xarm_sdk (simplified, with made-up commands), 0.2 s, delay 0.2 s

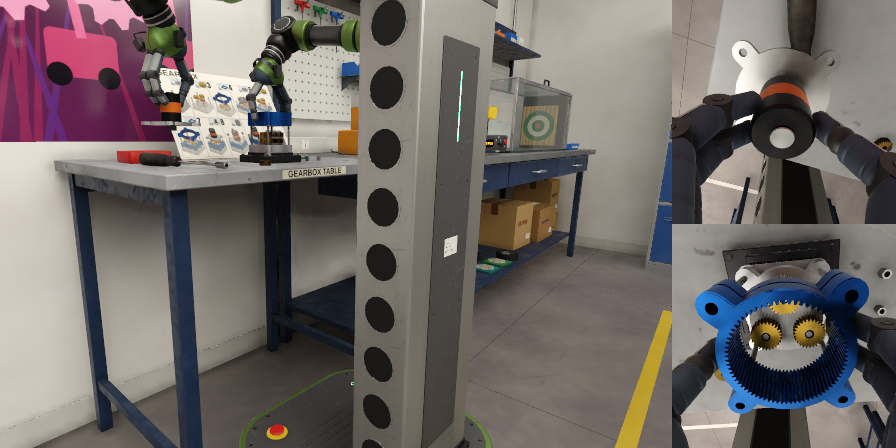R 424 -79 971, 0 0 -100, 2 -100 0, 78, tips 0 -48 145, 12 48 147, -12 48 147. L 375 225 996, 0 0 -100, 28 -96 0, 33, tips 0 26 145, 12 -24 146, -12 -25 146. Base. Camera -521 670 918, 67 -72 -20, -73 -68 1
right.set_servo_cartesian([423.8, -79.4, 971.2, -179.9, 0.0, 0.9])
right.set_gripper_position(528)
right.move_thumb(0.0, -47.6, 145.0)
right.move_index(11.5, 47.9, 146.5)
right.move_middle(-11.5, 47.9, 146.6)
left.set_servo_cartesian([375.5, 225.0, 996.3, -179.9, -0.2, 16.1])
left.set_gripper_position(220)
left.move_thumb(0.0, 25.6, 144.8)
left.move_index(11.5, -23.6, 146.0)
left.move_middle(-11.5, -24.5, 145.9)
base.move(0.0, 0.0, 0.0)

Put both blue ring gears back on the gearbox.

right.set_servo_cartesian([423.7, -79.5, 959.2, -179.9, -0.1, 0.9])
right.set_gripper_position(429)
right.move_thumb(0.0, -24.3, 142.3)
right.move_index(11.5, 28.2, 144.6)
right.move_middle(-11.5, 28.1, 144.8)
left.set_servo_cartesian([375.1, 224.9, 997.9, -179.9, -0.2, 16.1])
left.set_gripper_position(121)
left.move_thumb(0.0, -2.2, 133.4)
left.move_index(11.5, -2.4, 138.7)
left.move_middle(-11.5, 0.5, 135.9)
base.move(0.1, 0.0, 0.0)
